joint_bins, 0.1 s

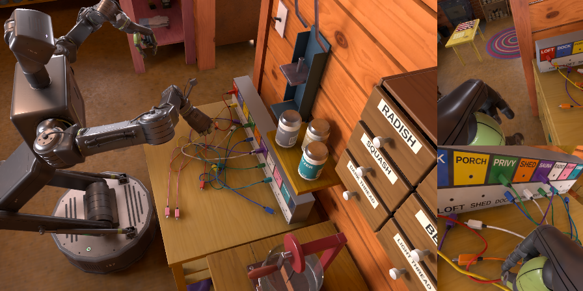R joints 103 14 -118 95 -117 81 -36, 552 -65 43, 21 16 -96, 61 -79 0, 0, tips 13 41 123, 18 52 126, 6 44 68, -10 42 61, -21 40 55. L joints 74 66 -36 135 79 -97 82, 391 217 253, 9 -37 -93, -97 -24 1, 12, tips 15 -27 124, 15 -66 125, 6 -43 74, -10 -40 66, -21 -40 59. Torso joints 282. Base. Camera 321 -982 1125, 18 59 -78, 96 -28 1

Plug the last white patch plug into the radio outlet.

132 133 130 134 125 125 128 31 128 124 128 127 132 128 128 128 129 128 128 129 128 128 128 128 128 128 128 128 128 128 32 128 128 128 128 128 128 128 128 128 128 128 128 128 128 128 128 128 128 128
